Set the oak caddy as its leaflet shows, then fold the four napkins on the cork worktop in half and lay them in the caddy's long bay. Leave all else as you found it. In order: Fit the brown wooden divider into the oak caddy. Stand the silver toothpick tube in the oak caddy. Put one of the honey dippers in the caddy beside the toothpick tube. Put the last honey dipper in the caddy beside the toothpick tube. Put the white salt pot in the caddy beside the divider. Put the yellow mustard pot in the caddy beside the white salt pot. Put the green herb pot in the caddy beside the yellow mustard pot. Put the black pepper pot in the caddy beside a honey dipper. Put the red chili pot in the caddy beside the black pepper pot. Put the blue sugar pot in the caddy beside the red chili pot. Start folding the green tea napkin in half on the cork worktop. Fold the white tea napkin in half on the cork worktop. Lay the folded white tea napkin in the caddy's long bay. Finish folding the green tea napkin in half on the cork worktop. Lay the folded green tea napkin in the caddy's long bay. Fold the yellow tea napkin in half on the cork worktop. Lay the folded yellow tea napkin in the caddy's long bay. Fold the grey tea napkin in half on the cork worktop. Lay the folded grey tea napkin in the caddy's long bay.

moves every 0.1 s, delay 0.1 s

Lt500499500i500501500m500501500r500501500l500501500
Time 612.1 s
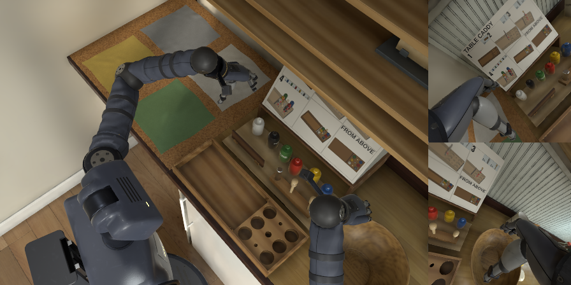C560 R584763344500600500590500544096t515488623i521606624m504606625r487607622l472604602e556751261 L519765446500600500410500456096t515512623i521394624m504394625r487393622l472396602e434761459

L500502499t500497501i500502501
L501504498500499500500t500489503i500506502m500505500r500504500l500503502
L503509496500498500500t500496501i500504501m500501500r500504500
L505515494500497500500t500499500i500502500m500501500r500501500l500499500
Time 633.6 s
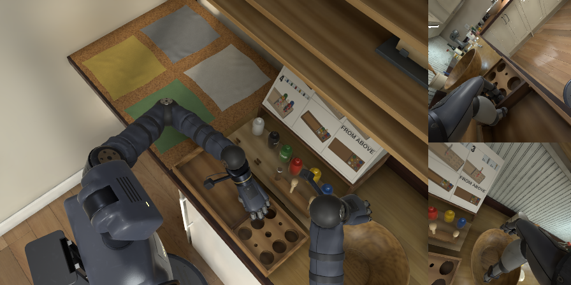C560 R584763344500600500590500544096t515488623i521606624m504606625r487607622l472604602e556751261 L530818367508600498445506583015t515469624i521439625m504439625r488439622l472437609e461790445

Lt500503500i500496500m500496500r500496500l500495500
Lr500496500
hold
Ll500499500
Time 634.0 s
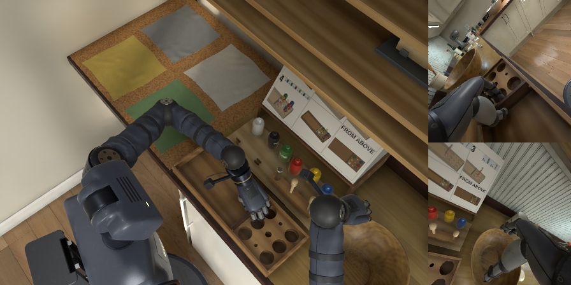C560 R584763344500600500590500544096t515488623i521606624m504606625r487607622l472604602e556751261 L530818367508600498445506583021t515471624i521435625m504435625r488435622l473433609e461790445

Lt500502500i500499500m500499500r500498500l500499500
Ll500499500
L499499500r500499500
L499496500
L500493500
L500488500
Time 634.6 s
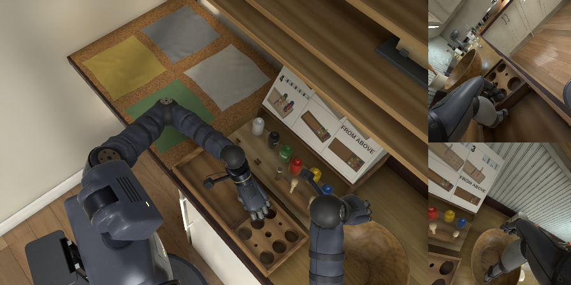C560 R584763344500600500590500544096t515488623i521606624m504606625r487607622l472604602e556751261 L530816368508600498445506583024t515473624i521434625m504434625r487433622l473431609e462789445

L500483502500499500500
L500478506500497501500
L499475512500495502500
L498474520500491503500
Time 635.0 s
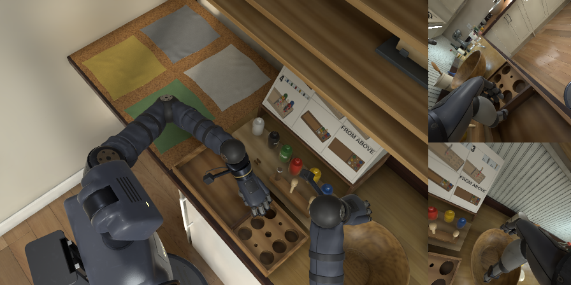C560 R584763344500600500590500544096t515488623i521606624m504606625r487607622l472604602e556751261 L530808370507600498442505581024t515473624i521434625m504434625r487433622l473431609e462785447

L498473528501487503500i500499500m500499500l500499500
L497475533501485504500
L497477536500484504500t500502500i500498500m500498500r500498500l500498500
L498481537500484503500
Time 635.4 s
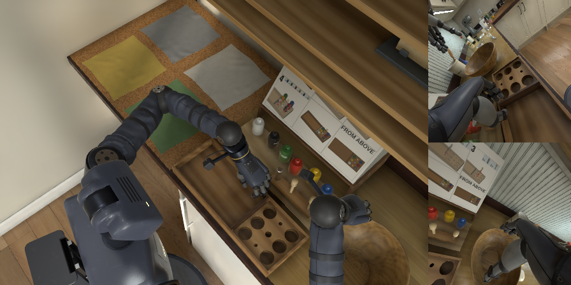C560 R584763344500600500590500544096t515488623i521606624m504606625r487607622l472604602e556751261 L528797384502600500426502567025t515473624i521433625m504433625r487433622l473430609e456778452

L499486538500483502500t500504500i500497500m500497500r500496500l500497500e479486511
L500490539500483501500
L500493540500483500500t500504500i500496500m500495500r500496500l500496500
L500495540501483500500
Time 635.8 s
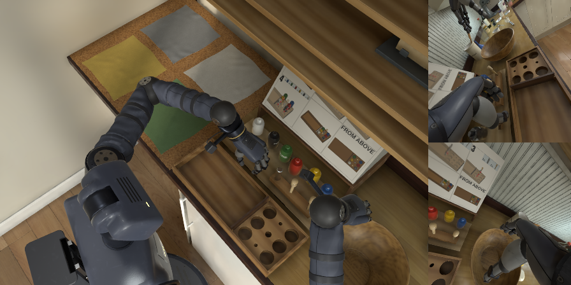C560 R584763344500600500590500544096t515488623i521606624m504606625r487607622l472604602e556752261 L528792398500600499413501549032t515477624i521430625m504430625r487429622l473428609e449774455

L500496539501483500500t500504500i500495500m500496500r500496500l500495500
L500495539500483500500m500497500
L500495540500482500500t500504500i500496500m500496500r500496500l500496500
L499495540500482500500t500503500l500497500
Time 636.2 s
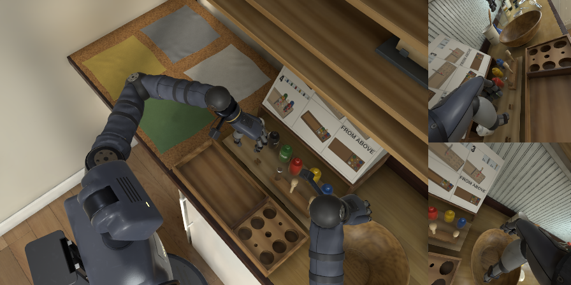C560 R584763344500600500590500544096t515488623i521606624m504606625r487607622l472604602e556752261 L528790415500600499403500525041t515481624i521425625m504425625r487425622l473422609e440772458

L499495539501483500500t500504500i500496500m500496500r500496500l500496500
L500495539501483500500t500504500r500497500
L500494539500483500500t500504500i500496500m500497500r500496500l500497500
L500495535500485500500m500498500l500498500
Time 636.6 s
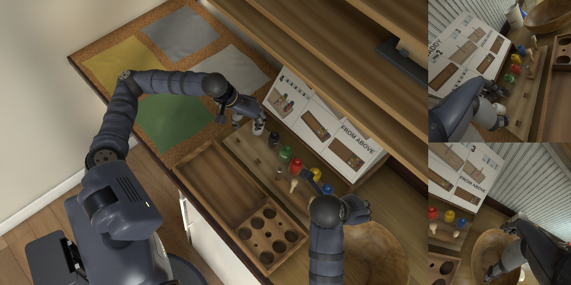C560 R584763344500600500590500544096t515488623i521606624m504606625r487607622l472604602e556752261 L528788435500600500400500496050t515486624i521421625m504420625r487420622l473418609e433769459

L500496530500487500500t500503500i500498500m500498500r500498500l500498500
L500498521500491500500e496496501
L500498513501494500500r500499500e497494501
L500499506e500497500
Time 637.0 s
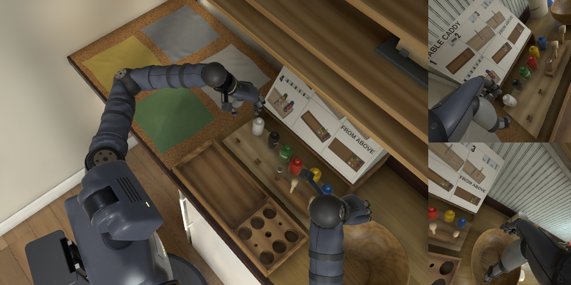C560 R584763344500600500590500544096t515488623i521606624m504606625r487607622l472604602e556752261 L528787445500600500402500481055t515488624i521419625m504419625r487418622l473416609e431768459

hold
L500500499500500500500
hold
L500500500
Rr500499500
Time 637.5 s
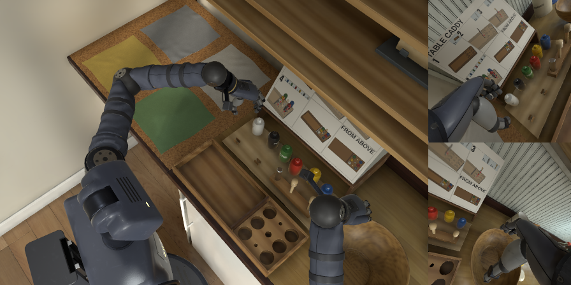C560 R584763344500600500590500544096t515488623i521606624m504606625r487607622l472604602e556752261 L528786445500600500402500481055t515488624i521419625m504419625r487418622l473416609e431768459

Ri501500500m501500500r500480501l501492504
Ri502500500m502500500r501448487l503463506
Ri502500500r502438457l507439486
Rr502459447l506447460
Rr502487461l504474456
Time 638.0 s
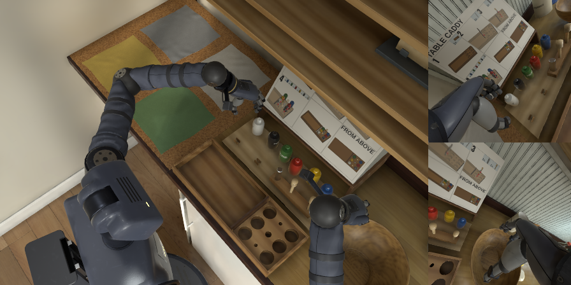C560 R584763344500600500590500544096t515488623i523605624m506606625r489544594l476551600e556752261 L528787445500600500402500481055t515488624i521419625m504419625r487418622l473416609e431768459

Rr501499488l500496474
Rr500500498l500500492
Rt500501500i501499500m500499500r500500498l501500498
R498502503500499500500r500500496l501501496
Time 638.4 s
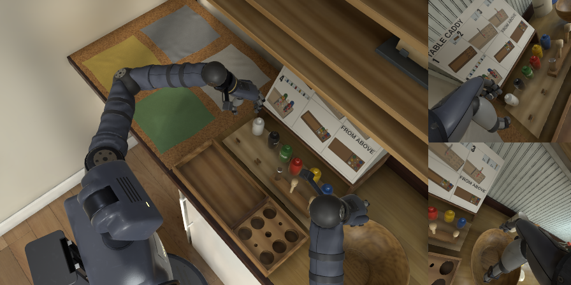C560 R584763344500600500590500544096t515488623i523605624m506606625r490540569l478538563e556751261 L528787445500600500402500481055t515488624i521419625m504419625r487418622l473416609e431768459

R496504508500498500500t500504501i500497501m500496500r500500497
R492507515500496500500t500503501l500500498
R489510521500494500500t500506501i500494501m500496500
R486514526500493500500m500495500
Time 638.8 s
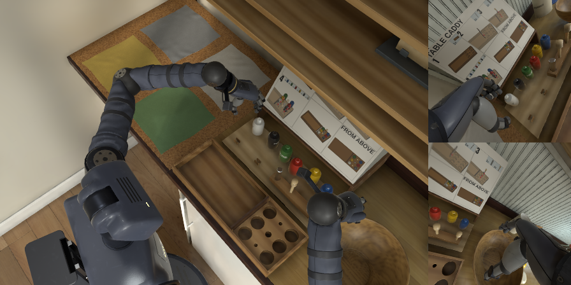C560 R581765348500600500588500548096t515491624i524602625m506603625r490540566l479539560e556753265 L528787445500600500402500481055t515488624i521419625m504419625r487418622l473416609e431768459

R485516530500492500500t500507501m500497500l500500499
R484516531500491500500t500520502i499492502m500490501r500500498l500500498
R484516531500491500500t500504500i500496500m501493500r500500501l500500499
R484516531500491500500t500500499i500494499m501496500r500500501
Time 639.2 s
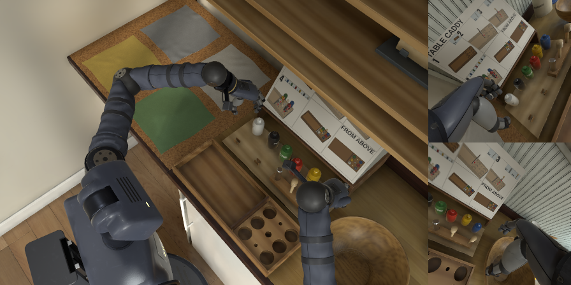C560 R575772361500600500581500559074t515506626i523594627m506595626r490540565l479539559e557755274 L528787445500600500402500481055t515488624i521419625m504419625r487418622l473416609e431768459

R484516531501491500500t500499498i500494498m500496499l500500501
R484516531501492500500t500501499i500493499m500495499
R484516531500492500500t500506500i500495500m500492500
R484516532500491500500t500505500i500494500
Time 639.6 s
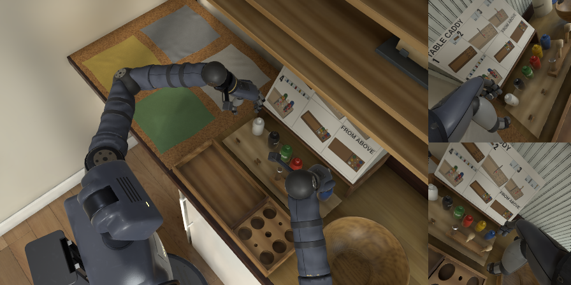C560 R569778373500600500574500567069t515505624i523587625m506590625r490540566l478539559e557757281 L528787445500600500402500481055t515488624i521419625m504419625r487418622l473416609e431768459

R484516531500491500500t500509500i500494500m500492500
R485517530501492500500t500509500i500495500m500495500
R486517528501492500500t500504500i500495500m500495500
R488517524501493500500t500503500i500495500m500495500
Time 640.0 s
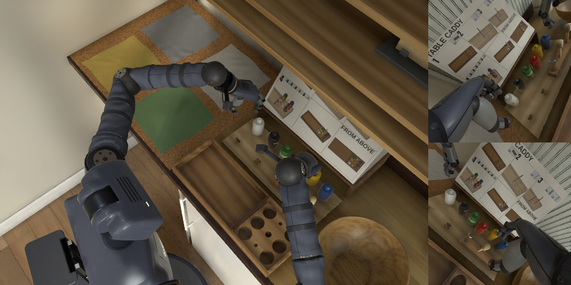C560 R561786388500600500564500577051t515514624i523580625m506580625r490540566l478539560e556761293 L528787445500600500402500481055t515488624i521419625m504419625r487418622l473416609e431768459

R489518520500495500500t500503500i500495500m500495500
R491520516500497500500t500504500m500496500e496514513
R493520513501497500500t500504500i500498500m500497500
R494518511t500508499i500496500m500496499r500500499l501500499
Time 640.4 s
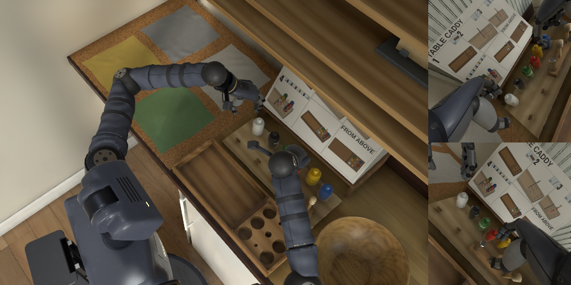C560 R557794396500600499558501582042t515518624i523574625m506575625r490540566l478539560e554766299 L528787445500600500402500481055t515488624i521419625m504419625r487418622l473416609e431768459

R495515509500498499500t501515497i500492499m500492498r500500497l501500497
R496511507t500502500i500499500m500499500r500500499l501500500
R497507504t500495501i500503500m500503501r500500501l500500501
hold
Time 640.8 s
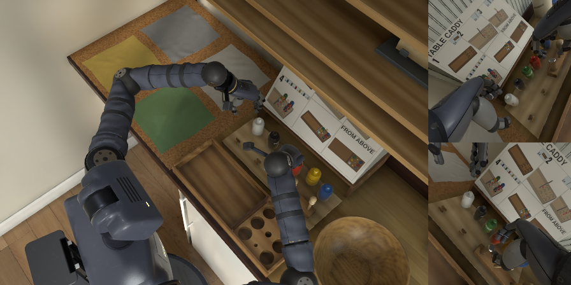C560 R555800400500600500556500583026t516528623i523569625m506569624r490540564l479539558e553768301 L528787445500600500402500481055t515488624i521419625m504419625r487418622l473416609e431768459

hold
hold
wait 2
R500501500i500499500m500499500
R500503500t500501500
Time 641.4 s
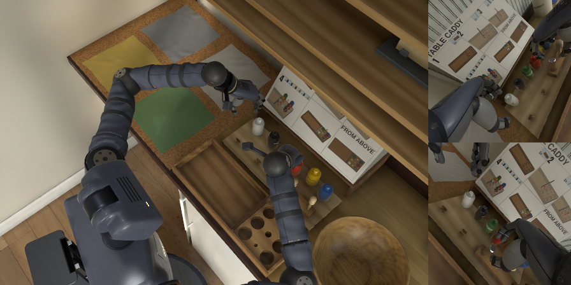C560 R555800400500600500556500583038t515520624i523574625m506574625r490540566l479539559e553768301 L528787445500600500402500481055t515488624i521419625m504419625r487418622l473416609e431768459

R500507500t500505499r500500499
R500510500t500503500i500498500m500498500r499500500
R500512500t500504499i500499500r500500499
R500512500t500510498i500496499m500495498r500500498l500501498
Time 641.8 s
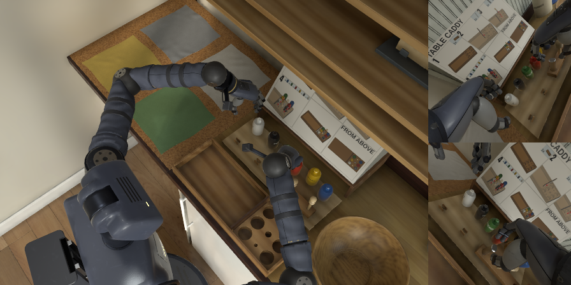C560 R555804400500600500556500583033t515524624i523572625m506572625r490540566l479539559e553771301 L528787445500600500402500481055t515488624i521419625m504419625r487418622l473416609e431768459

R501512499t500501500i500501500m500499500r501500500l501500500
R500510499t500505500i500497500m500497500r500500499l500500499
R500507500t500495501i500499501m500500501r500500501l500500501
R500504500t500502500i500499500m500499500
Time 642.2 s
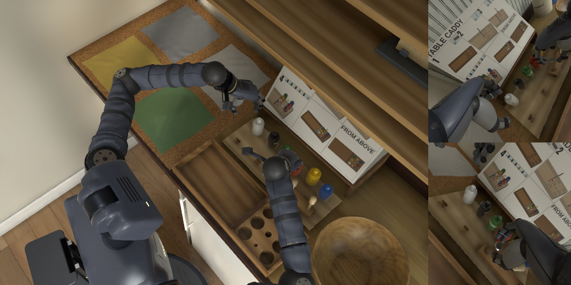C560 R555808400500600500556500583026t515529623i523570625m506569625r490540565l479539558e553773301 L528787445500600500402500481055t515488624i521419625m504419625r487418622l473416609e431768459

R500502500t500496501m500501501r500500501
R500501500
Rm500501500
Rt500498500i500500501
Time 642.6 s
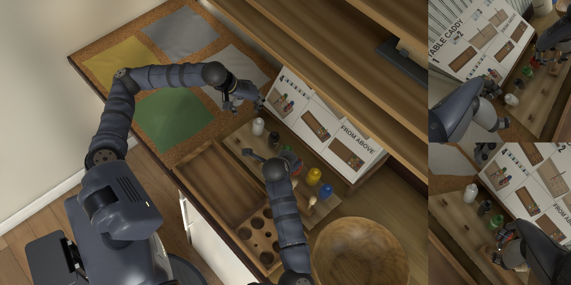C560 R555809400500600500556500583030t515525624i523570625m506569625r490540566l478539559e553773301 L528787445500600500402500481055t515488624i521419625m504419625r487418622l473416609e431768459

Rt500504500i500498501m500495500
Rt500505500i500496500
Ri500494500m500495500
Rt500505500i500494500m500494500
Ri500495500m500495500
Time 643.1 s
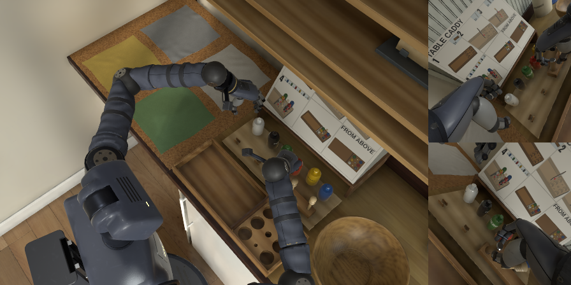C560 R555809400500600500556500583019t515530624i524564626m506563625r490540566l478539559e553773301 L528787445500600500402500481055t515488624i521419625m504419625r487418622l473416609e431768459

Rt500504500i500494500m500495500
Rt499500500i500494500m500499500
Ri500496500
Rt500509497i499497498m500495498r500500499
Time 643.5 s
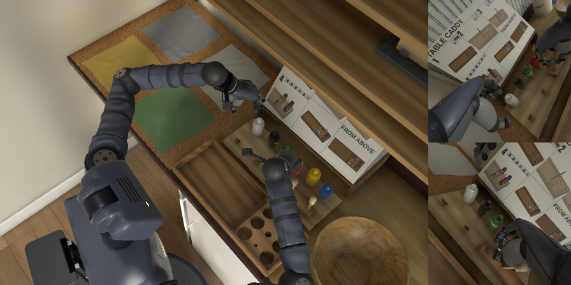C560 R555809400500600500556500583015t515530625i524559626m506561626r490540566l478539559e553773301 L528787445500600500402500481055t515488624i521419625m504419625r487418622l473416609e431768459

Rt502519494i499495497m499492496r500500497l501500497
hold
Rt502516495i499494498r500500497
Ri499493498m500492497r500500497l501500498
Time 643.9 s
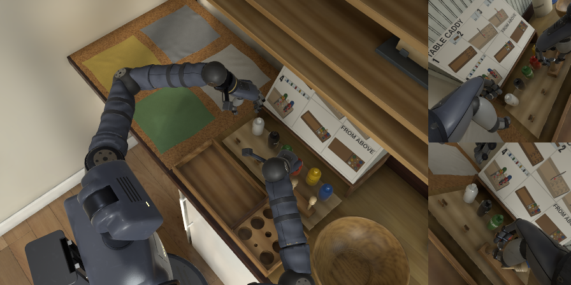C560 R555809400500600500556500583011t515533624i524559625m506560625r490540563l479539557e553773301 L528787445500600500402500481055t515488624i521419625m504419625r487418622l473416609e431768459

Rl501500498
Rm500491496r500500497l500500498
Rt502516495i498492497r500500497l500500498
R500498500l500500498
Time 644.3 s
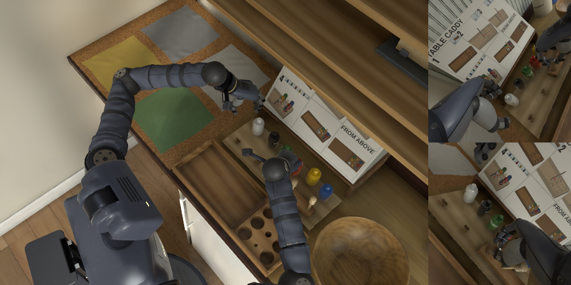C560 R555809400500600500556500583011t515533624i524559625m506560625r490540559l479539554e553773301 L528787445500600500402500481055t515488624i521419625m504419625r487418622l473416609e431768459

R500496500t502517494r500501498l500501498
R499494500m500491496
R499491500
R500488500r499501499l500501499
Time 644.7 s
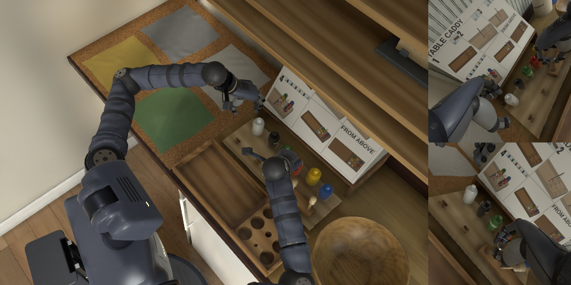C560 R555808400500600500556500583011t515533624i524559625m506560625r491541558l479540552e553772301 L528787445500600500402500481055t515488624i521419625m504419625r487418622l473416609e431768459

R500487499
R499485498
R499482497r500502499l500501499
R498480494t502518494m499490496
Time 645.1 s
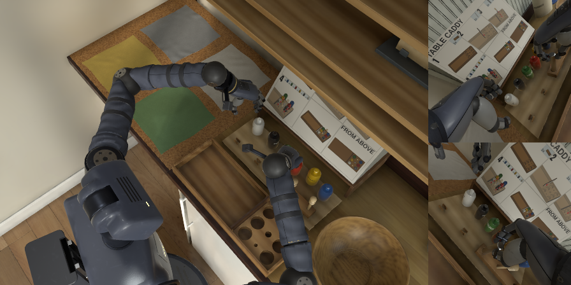C560 R554800400500600500556500583011t516533624i524559625m506560625r490542556l478542551e553768301 L528787445500600500402500481055t515488624i521419625m504419625r487418622l473416609e431768459

R497480489i498491497
R496483481
R494488474
R493493467e506502472
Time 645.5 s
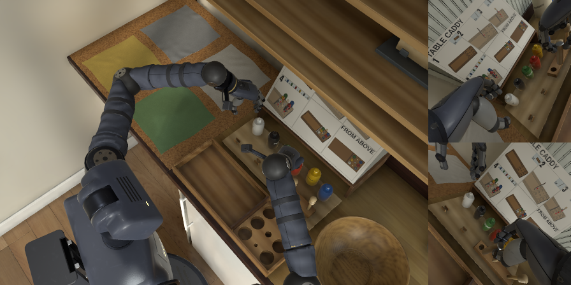C560 R553794394501600500556500583011t516533624i524559625m506560625r490543556l478542551e555765297 L528787445500600500402500481055t515488624i521419625m504419625r487418622l473416609e431768459

R492497462t502520493i498490497m500489495e505506469
R491500460e504504467
R491501460e503502464
R492500460e501503465
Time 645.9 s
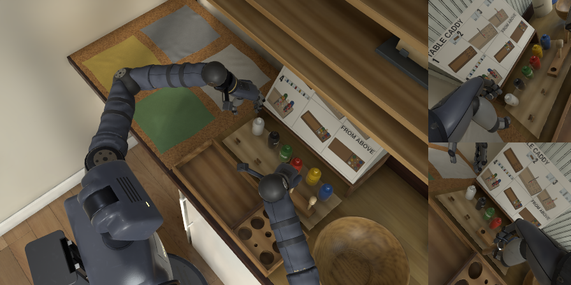C560 R549793376501600500556499583011t516533624i523559625m506559625r490543556l478542551e557767280 L528787445500600500402500481055t515488624i521419625m504419625r487418622l473416609e431768459

R491500461e500503463
R491500461
R492501462
R493503467
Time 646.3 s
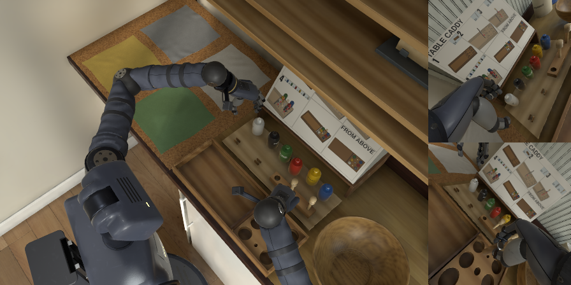C560 R546793359501600500556499583011t516533624i523559625m506559625r490543556l478542551e556768264 L528787445500600500402500481055t515488624i521419625m504419625r487418622l473416609e431768459

R494506474
R497510484
R499513492
R500514497
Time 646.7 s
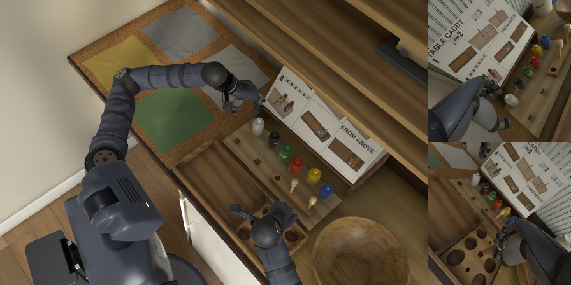C560 R544796351501600500556500583011t516533624i523559625m506559625r490543556l478542551e555769257 L528786445500600500402500481055t515488624i521419625m504419625r487418622l473416609e431768459

R500512500
R499509500
R500506500
R500503500
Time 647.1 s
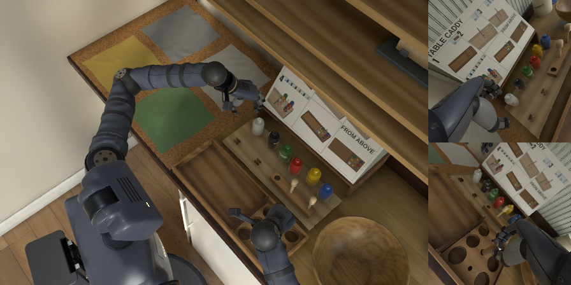C560 R544801351500600500556500583011t516533624i523559625m506559625r490543556l478542551e554772255 L528787445500600500402500481055t515488624i521419625m504419625r487418622l473416609e431768459

hold
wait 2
R500501500
R500502500
R500503500
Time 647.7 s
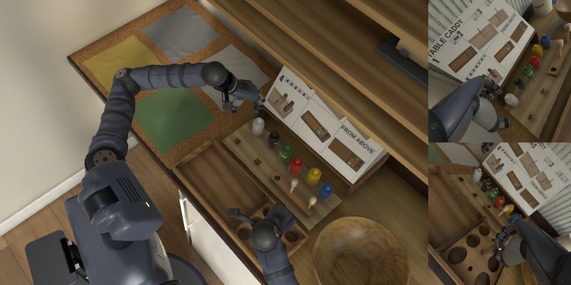C560 R544802351500600500556500583011t516533624i523559625m506559625r490543556l478542551e554772255 L528787445500600500402500481055t515488624i521419625m504419625r487418622l473416609e431768459

R499504500
R499504500
R500504500
R500503500
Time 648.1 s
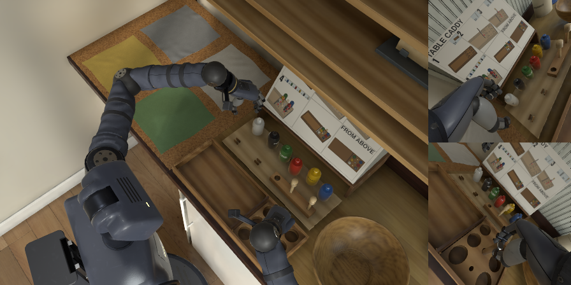C560 R544803351500600500556500583011t516533624i523559625m506559625r490543556l478542551e554773255 L528787445500600500402500481055t515488624i521419625m504419625r487418622l473416609e431768459

R500502500
R499501500t501520493i498490496
hold
R500500500
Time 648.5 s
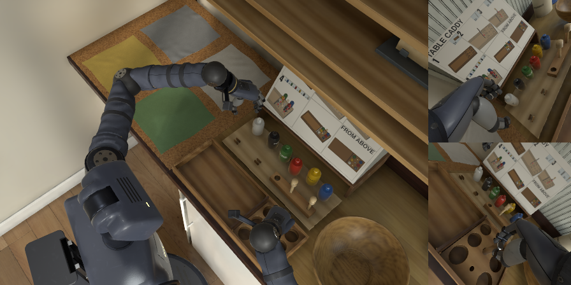C560 R544804351500600500556500583011t515533624i523559625m506559625r490543556l478542551e554773255 L528787445500600500402500481055t515488624i521419625m504419625r487418622l473416609e431768459

hold
R500500500
hold
R500501500
R500502500
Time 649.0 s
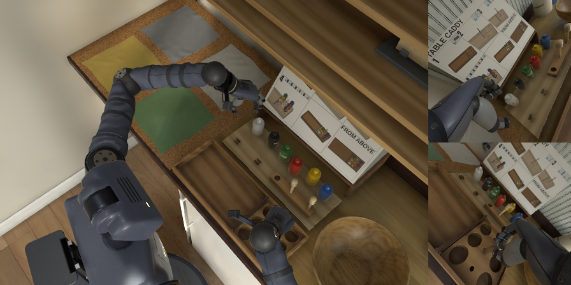C560 R544804351500600500556500583011t515533624i523559625m506559625r490543556l478542551e554773255 L528787445500600500402500481055t515488624i521419625m504419625r487418622l473416609e431768459

R500503500
R500505500
R500507500
R500508499
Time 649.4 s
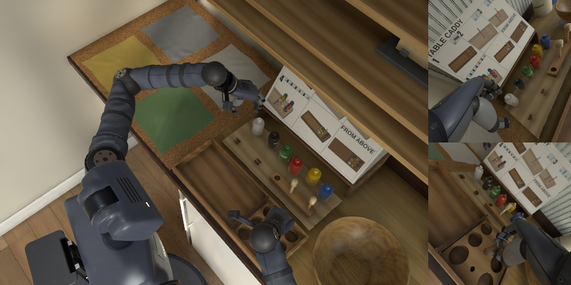C560 R544806351501600500556500583011t515533624i523559625m506559625r490543556l478542551e554774255 L528787445500600500402500481055t515488624i521419625m504419625r487418622l473416609e431768459

R500507499
R499506500
R499504500
R500502500
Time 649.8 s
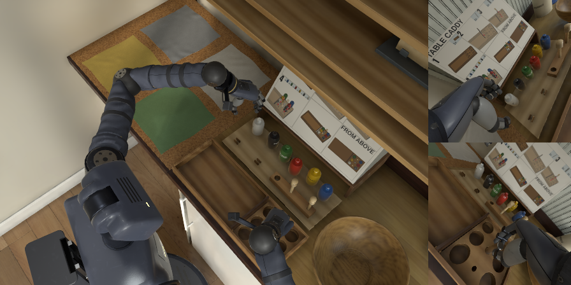C560 R544809351501600500556500583011t515533624i523559625m506559625r490543556l478542551e553776254 L528787445500600500402500481055t515488624i521419625m504419625r487418622l473416609e431768459

R500502500
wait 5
Rt500510497i499495498m500495498
R500501500t501500500i500499500m500499500
Rt500499500i500501500m500501500
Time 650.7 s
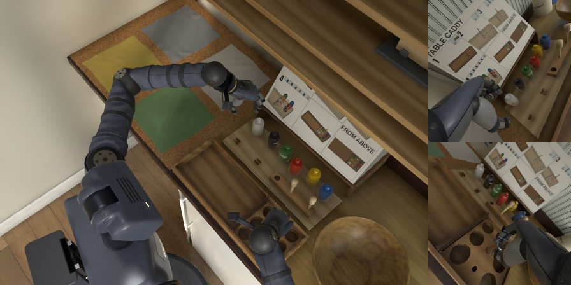C560 R544809351501600500556500583012t515532624i523559625m506560625r490543556l478542551e553776254 L528787445500600500402500481055t515488624i521419625m504419625r487418622l473416609e431768459

Rt500498500i500503500m500503500
Ri500502500
Rm500501500
Rt500495500i500506500m500506500r500499502l500499501
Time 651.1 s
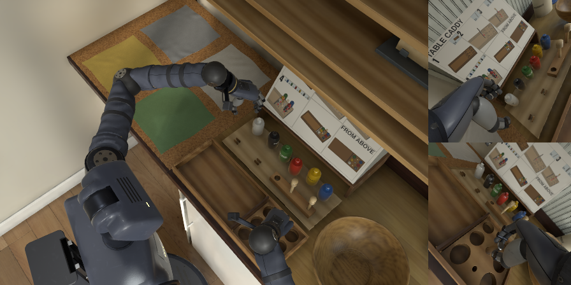C560 R544809351500600500556500583017t515530624i523562625m506562625r490543556l478542551e553776254 L528787445500600500402500481055t515488624i521419625m504419625r487418622l473416609e431768459

R500499500i500506500r500497503l501497503
Rr500498506l500498504
Ri500502500r500499504l501499506
hold
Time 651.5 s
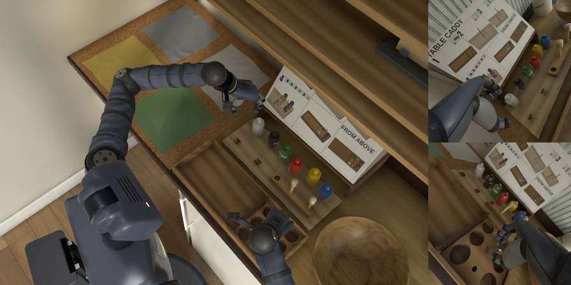C560 R544809351500600500556500583027t515525624i523567625m506568625r490540560l478540554e553776254 L528787445500600500402500481055t515488624i521419625m504419625r487418622l473416609e431768459

Rr500500502l501500504
Rt500499500i500502500m500501500r500500502l500500502
Rr500500502
Rm500501500r500500502l500500501
R500499500r500500502
R500497499t500499500m500501500r500500502
